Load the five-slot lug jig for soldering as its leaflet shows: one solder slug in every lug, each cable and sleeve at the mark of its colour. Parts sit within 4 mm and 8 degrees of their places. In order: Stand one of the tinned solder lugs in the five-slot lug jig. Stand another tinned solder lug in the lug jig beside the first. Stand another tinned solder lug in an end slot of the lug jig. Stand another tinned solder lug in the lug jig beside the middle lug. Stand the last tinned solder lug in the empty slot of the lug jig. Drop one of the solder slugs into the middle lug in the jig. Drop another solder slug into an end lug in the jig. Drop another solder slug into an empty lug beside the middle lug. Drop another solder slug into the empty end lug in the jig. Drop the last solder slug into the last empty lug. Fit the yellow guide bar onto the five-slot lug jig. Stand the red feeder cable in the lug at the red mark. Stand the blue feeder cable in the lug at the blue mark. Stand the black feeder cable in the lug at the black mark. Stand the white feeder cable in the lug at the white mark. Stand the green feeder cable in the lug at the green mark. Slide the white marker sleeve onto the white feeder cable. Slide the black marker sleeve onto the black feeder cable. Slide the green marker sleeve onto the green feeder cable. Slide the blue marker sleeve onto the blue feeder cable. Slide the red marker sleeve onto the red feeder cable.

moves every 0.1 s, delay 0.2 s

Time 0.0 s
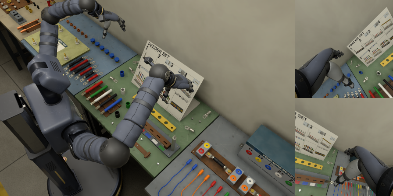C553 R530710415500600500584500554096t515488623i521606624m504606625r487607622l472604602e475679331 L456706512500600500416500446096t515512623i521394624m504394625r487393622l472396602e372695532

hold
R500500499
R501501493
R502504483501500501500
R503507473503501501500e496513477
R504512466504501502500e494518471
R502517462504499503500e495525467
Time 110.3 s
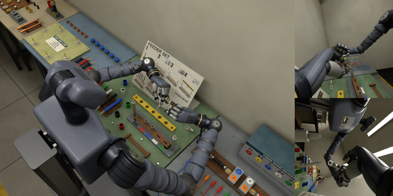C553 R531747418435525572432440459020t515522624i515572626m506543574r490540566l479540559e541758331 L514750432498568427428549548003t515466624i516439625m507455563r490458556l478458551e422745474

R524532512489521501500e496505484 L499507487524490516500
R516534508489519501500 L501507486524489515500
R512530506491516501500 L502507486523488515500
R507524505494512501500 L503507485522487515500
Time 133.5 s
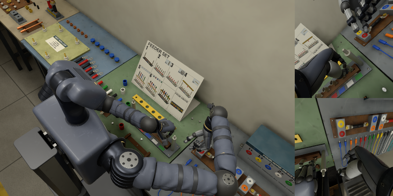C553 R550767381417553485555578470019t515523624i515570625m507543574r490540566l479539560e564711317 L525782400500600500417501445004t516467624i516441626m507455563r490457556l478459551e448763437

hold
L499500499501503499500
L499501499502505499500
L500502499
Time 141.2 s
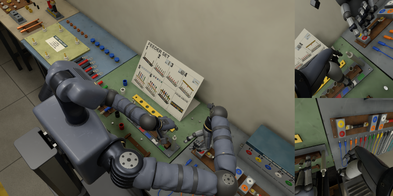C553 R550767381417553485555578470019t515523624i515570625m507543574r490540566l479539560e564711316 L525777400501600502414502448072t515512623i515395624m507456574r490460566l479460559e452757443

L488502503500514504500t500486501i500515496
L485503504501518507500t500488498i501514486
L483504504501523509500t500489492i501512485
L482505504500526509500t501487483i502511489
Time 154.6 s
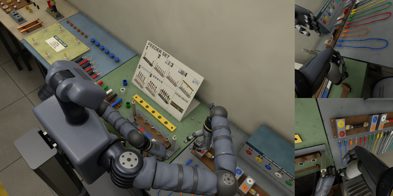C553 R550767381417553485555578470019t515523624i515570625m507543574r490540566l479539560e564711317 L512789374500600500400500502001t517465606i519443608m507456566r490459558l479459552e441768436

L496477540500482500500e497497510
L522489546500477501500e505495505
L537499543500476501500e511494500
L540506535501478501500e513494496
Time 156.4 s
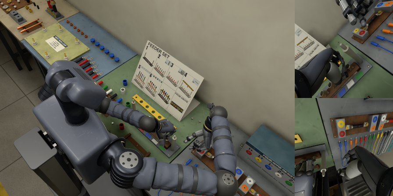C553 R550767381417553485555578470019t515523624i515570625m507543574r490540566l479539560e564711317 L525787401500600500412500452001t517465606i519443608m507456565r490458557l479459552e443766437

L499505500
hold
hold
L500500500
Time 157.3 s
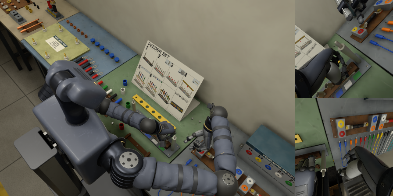C553 R550767381417553485555578470019t515523624i515570625m507543574r490540566l479539560e564711317 L525790401500600500412500452001t518466606i519443608m507456565r490458557l479459552e442767437

Lt500504501i500497500
Lt500505501i500496500
Lt500502500i499496500m500500502r500501502l500501501
Li499497500m500501505r500502503l500501504
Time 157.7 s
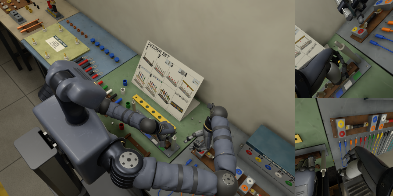C553 R550767381417553485555578470019t515523624i515570625m507543574r490540566l479539560e564711317 L525790401500600500412500452007t517470607i519439608m507456565r490458557l479459552e442767437

L500498500m500500506r500503504l500501503
L500491500m500500506r500502504
L499482501500501500500m500500504r500500502l500500502
L493473503499505502500m500500503r500500502
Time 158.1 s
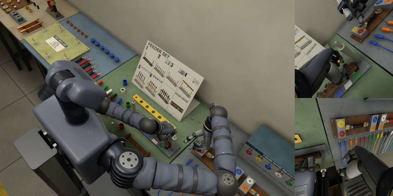C553 R550767381417553485555578470019t515523624i515570625m507543574r490540566l479539560e564711317 L525789401500600500412500452009t517470606i518436608m507456570r490460561l478460555e443766437

L484469508497509504500r500500502
L469475516495515506500r500500502l500500502e486491533
L456484523492521507500r500500502e473480556
L448492527491525509500e459476562
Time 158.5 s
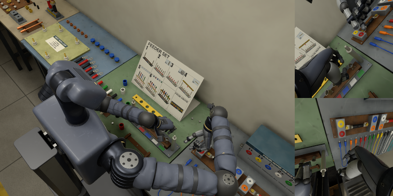C553 R550767381417553485555578470019t515523624i515570625m507543574r490540566l479539560e564711316 L518777404495600496407494464009t517470606i518436608m507456574r490461564l478460557e442763444

L445499527491527509500r500499501l501501501e449481550
L445504525493529507500
L445506524496529503500l501500501e435489527
L444509524499529498500e427487519
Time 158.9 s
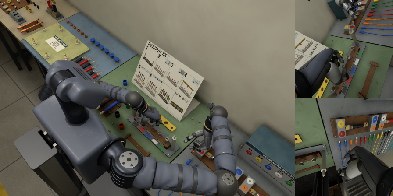C553 R549767382417553485555578470019t515523624i515570625m507543574r490540566l479539560e564711317 L498776414482598489402482498009t517470606i518436608m507456574r490460566l479461559e421755466

L444512524501529494500
L445515523504527490500
L447517522505526487500
L450521520505524487500
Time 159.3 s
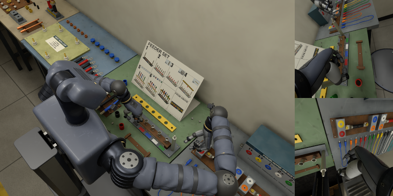C553 R549767381417553485555578470019t515523624i515570625m507543574r490540566l479539560e564711316 L471781425487599499411488543009t517470606i518436608m507456574r490460566l479461560e387746473

L455525518505521488500
L467528514504516490500
L480529509503511493500
L492526504501506497500
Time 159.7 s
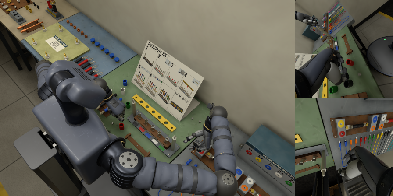C553 R549767381417553485555578470019t515523624i515570625m507543574r490540566l479539560e564711317 L454789432504600507425498567009t517470606i518436608m507456574r490460566l479461560e361727471

L498519501
L500510500
L500503500
hold
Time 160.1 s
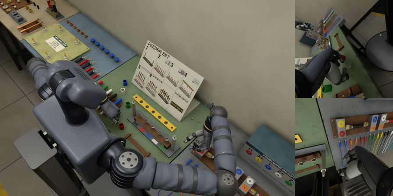C553 R550767381417553485555578470019t515523624i515570625m507543574r490540566l479539560e564711316 L451799434509599508431500572009t517470606i518436608m507456574r490460566l479461560e359728470

hold
L500505500501500500500t500502500i500498500
L499509500
L499512500
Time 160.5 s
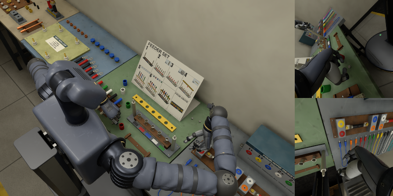C553 R549767381417553485555578470019t515523624i515570625m507543574r490540566l479539560e564711317 L451799434509599508431500572009t517470606i518436608m507456574r490460566l479461560e360728470

L499513500500501500500
L500513500
L500511500
L500508500
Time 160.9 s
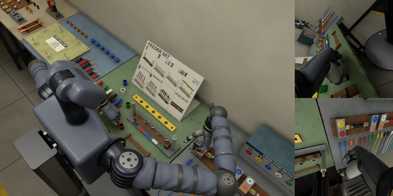C553 R549767381417553485555578470019t515523624i515570625m507543574r490540566l479539560e564711317 L451805434509599509431500573012t517472606i518434608m507456574r490460566l479461560e360731469

L500505500
L500503500
hold
hold
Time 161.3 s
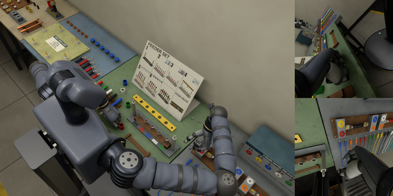C553 R549767381417553485555578470019t515523624i515570625m507543574r490540566l479539560e564711317 L451808434509599509431500573011t517472606i518435607m507456574r490460566l479461560e361732469

Lt500496500i500503501
Lt500495500i500504501
hold
Lt500497500i500504501
Li500504501
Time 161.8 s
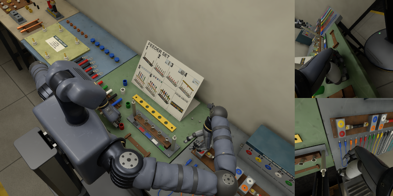C553 R550767381417553485555578470019t515523624i515570625m507543574r490540566l479539560e564711317 L451808434509599508431500573007t517468606i518437607m507456574r490460566l479461560e361732469

Lt500498500i500504501
Lt500498500i500504501
Lt500497500i500505501
Lt500500499i500501499l500500499
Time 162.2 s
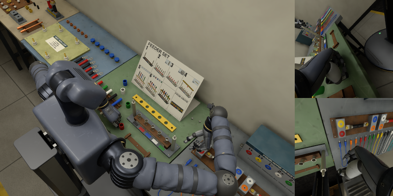C553 R550767381417553485555578470019t515523624i515570625m507543574r490540566l479539560e564711316 L451808434509599508431500573002t517466607i518441608m507456574r490460566l479461560e361732469

Lt501498498i501503498m500500497r500500497l500500497
L498502501
L499498501t501497498i501504499m500500497r500500497
L499495500m500500497r500500497l501500498
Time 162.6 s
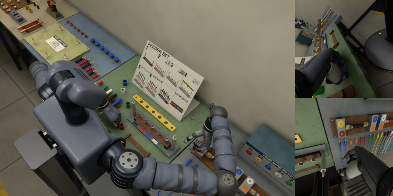C553 R549767381417553485555578470019t515523624i515570625m507543574r490540566l479539560e564711317 L451808434509599508431500573001t518465606i519442607m507456572r490460564l479461557e361732469

L500491500t500497499i500503499m500500497l501499498
L500487500m500500497r500500497l500500498
L503478500t500498500i500501500m500500497r499499498l500499498
L507468499m500500499
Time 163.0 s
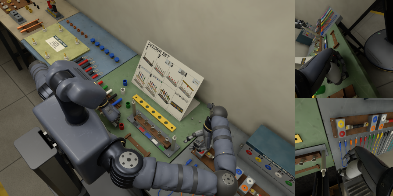C553 R549767381417553485555578470019t515523624i515570625m507543574r490540566l479539560e564711317 L451805434509599509431500573001t518465606i519443607m507456568r491460561l479460555e360730469

L519462498500499500500
L531460498500497500500i500502499m500500501r500499501l500500501
L540464497500492500500
L542471497500487500500
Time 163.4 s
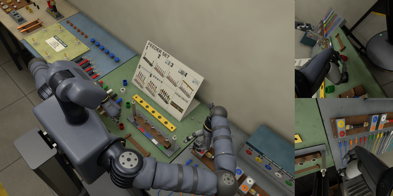C553 R549767381417553485555578470019t515523624i515570625m507543574r490540566l479539560e564711317 L457791434509599509430500572002t518466606i519442608m507456567r490459559l479459554e365731472

L538478497500485500500
L534483497500485500500
L534486497500484500500
L537488496500483500500
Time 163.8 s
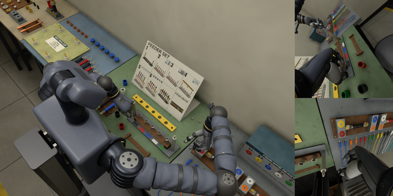C553 R550767381417553485555578470019t515523624i515570625m507543574r490540566l479539560e564711317 L475779433506599510417500556002t518466606i518442608m507456567r490458560l478459555e381743473

L544493496500481500500
L547500496500480499500
L536512496500483499500
L521522498500488500500t500497499i501503499
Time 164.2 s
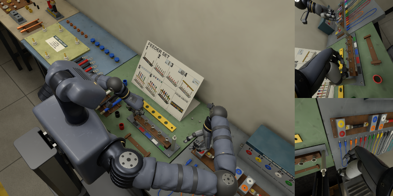C553 R550767381417553485555578470019t515523624i515570625m507543574r490540566l479539560e564711317 L493776431503599511405500531002t518466606i518442608m507456567r490458560l478459555e402753470

L508524499500494500500i501504498r500500499
L502519500i500503499l500500499
L500510500t500498499
hold
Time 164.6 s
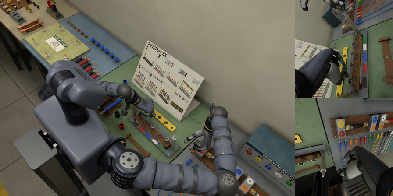C553 R549767381417553485555578470019t515523624i515570625m507543574r490540566l479539560e564711317 L499784431502599511402500520001t517466607i519443608m507456567r490458560l478459555e406758465

Ll501500500
L499500500r500500501l501500501
hold
hold
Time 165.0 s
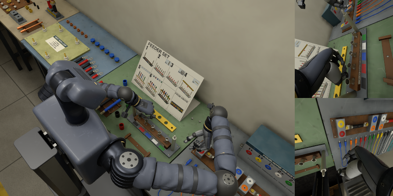C553 R550767381417553485555578470019t515523624i515570625m507543574r490540566l479539560e564711317 L499785431502599512402500520001t517466607i518442608m507456567r490458560l479459554e405759465

L501503497
L502507495
L501509495
L500509497
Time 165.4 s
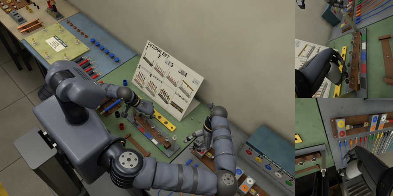C553 R550767381417553485555578470019t515523624i515570625m507543574r490540566l479539560e564711317 L499787430502599512402500520001t517466607i518442608m507456567r490458561l479459555e405759464

L500507499
L500505500
hold
hold
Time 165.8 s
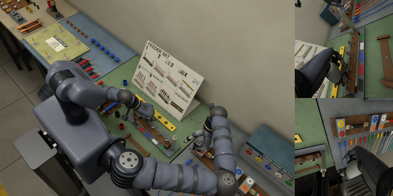C553 R549767381417553485555578470019t515523624i515570625m507543574r490540566l479539560e564711317 L499790429502599512402500520001t517466607i518442608m507456567r490458561l479459555e405760463

L500500500
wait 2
Rt500496501i500505501
Rt500486502i499517502
Rt500474501i500526501
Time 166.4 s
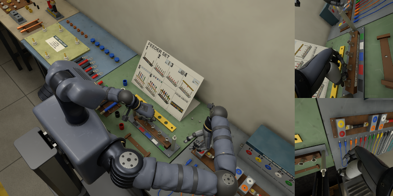C553 R549767381417553485555578470019t515523624i515571625m507543574r490540566l479539560e564711317 L499790429502599512402500520001t517466607i518442608m507456567r490458561l479459555e405761463

Rt500471498i500526498
Rt500478496i501518496
hold
hold
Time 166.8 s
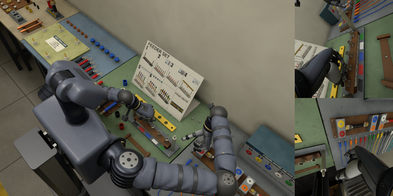C553 R549767381417553485555578470065t515492624i515601625m507543574r490540566l479539560e564711317 L499790429502599512402500520001t517466607i518442608m507456567r490458561l479459555e405761463

hold
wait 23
Rt500509502i500498500
Rt501516501i500489500 Lt500499500i500501500
Rt500517498 Lt500501500i500499500
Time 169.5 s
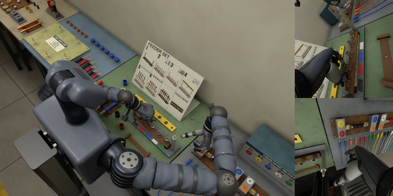C553 R549767381417553485555578470069t515488623i515601625m507543574r490540566l479539560e564711317 L499790429502599512402500520001t517466607i518442608m507456567r490458561l479459555e405761463

Rt500513493 Lt500502500i500498500
Rt500512486i500492488 Lt500504502i500497500
Rt501510486i501488482 Lt500505501i499496500
Rt501511489i501490484
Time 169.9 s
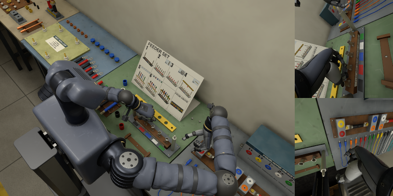C553 R549767381417553485555578470040t515510617i515587623m507543574r490540566l479539560e564711317 L499790429502599512402500520004t517468607i518440608m507456567r490458561l479459555e405761463

Rt501512495i501491492 Lt500504500
Rt501508498i501490498 Lt500502499
Rt500503499i501490500
Rt501503500i501495500 Lt500498499i500498499m500500502r500500502l500500501
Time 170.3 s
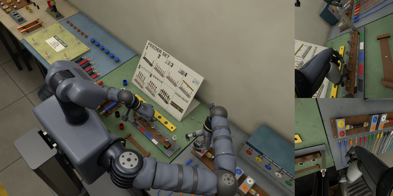C553 R550767381417553485555578470021t517522607i516574608m507543574r490540566l479539560e564711317 L499790429502599512402500520010t517472607i518437608m507456567r490458561l479459555e405761463

Rt500499500i500499500 Lm500500504l500501503
Rt500500499i500497499m500500498r500500499l500500499 Li500499500m500500505l500502503
Rt500502500i500498500m499500500r500501500l501500500 Lm500500504r500500502l500501503
Rt500504500 Lr500500502
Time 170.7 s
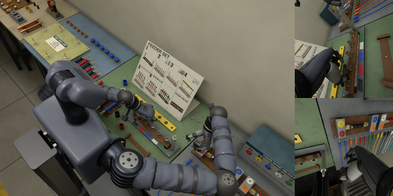C553 R549767381417553485555578470016t517524606i517567607m507543574r490540566l479539560e564711317 L499790429502599512402500520010t517471606i518436608m507456571r490459563l479461557e405761463

Rt500500501m500500501 Lm499500502
R500500501t500502499i500497499m500500499r500500499l500500499 L500499500r500501501
R502500506502497498500t500499500i500499500m500501500r500499500l499500500 L500493500m500500501r500501501
R505499512504493497500t500503499i500497499m500500499r500500499l500500499 L500486500r500501501
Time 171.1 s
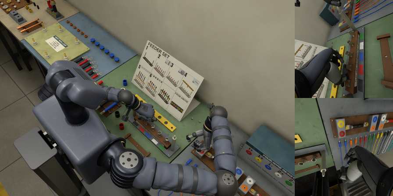C553 R550767381417553485555578470012t517527606i518565607m506543574r490541566l479539560e564711317 L499790429502599512402500520009t517470606i518436608m506456574r490459565l478461559e405761463

R509499521507489495500t501501501i500502501m500500501r500500501l500500501 L500480500
R511500529509485493500m500500501 L500476500r500500501
R512500535512482491500 L500478500
R513500537514479489500 L500484500
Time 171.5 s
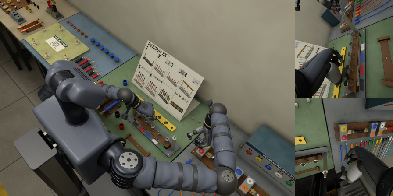C553 R553767388422559479562576483010t517528606i518565608m506543574r490540566l479539559e565711323 L499784429502599512402500520009t517470606i518436608m506457574r490460565l478461559e408759464

R514500537515477489500e500496518 L500491500
R513500536516476488500e500495515
R512501534516477488500
R511501533516477488500
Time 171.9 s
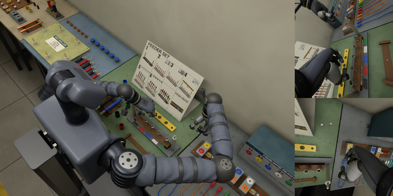C553 R559767403440575471573566520011t518528607i518566608m506543574r490540566l479539560e565710332 L499778429502599512402500520009t517470606i518436608m506457574r490460566l478461559e410758465

R511502533516476489500
R511503533516476489500
R511505533516477488500
R511507533516477488500
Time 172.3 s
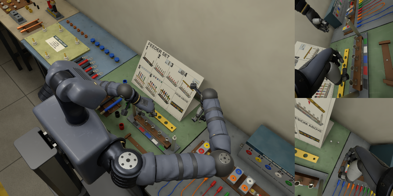C553 R566769420468591474566541563011t518528607i518566608m506543574r490540566l479539560e564711336 L499778429502599512402500520009t517470606i518436608m506457574r490460566l478461559e410758465

R510511533516476489500
R509516534516476489500e497511505
R505525529515479490500
R499534522513482491500
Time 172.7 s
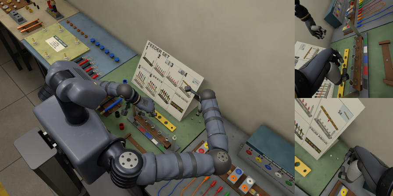C553 R570773433488598486547518586011t518528607i518566608m506543574r490540566l479539560e563715339 L499778429502599512402500520009t517470606i518436608m506457574r490460566l478461559e410758465

R494538511508489494500 L499500500
R491536503504496498500
R490532500
R491528500
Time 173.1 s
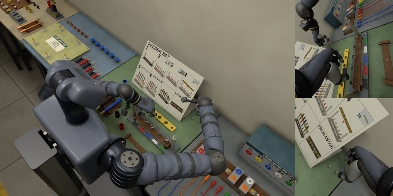C553 R570786442500600499528500596011t518528607i518566608m506543574r490540566l479539560e561724340 L499778429502599512402500520009t517470606i518436608m506457574r490460566l478461559e409757465

R493523500
R494519499
R496510500
R499504500
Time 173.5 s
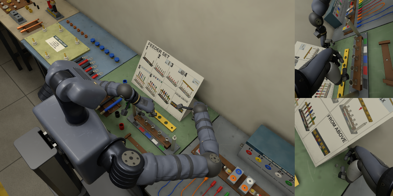C553 R567798442500600500528500596011t518528607i518566608m506543574r490540566l479539560e559729341 L499778429502599512402500520009t517470606i518436608m506457574r490460566l478461559e409757465

R500500500
hold
hold
R500504500
R500508500e500500503
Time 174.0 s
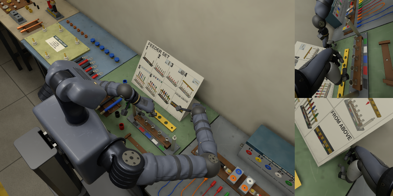C553 R566800442500600500528500596011t518528607i518566608m506543574r490540566l479539560e558730341 L499778429502599512402500520009t517470606i518436608m506457574r490460566l478461559e409757465

R499512500
R500512500499500500500
R499513499
R500510500
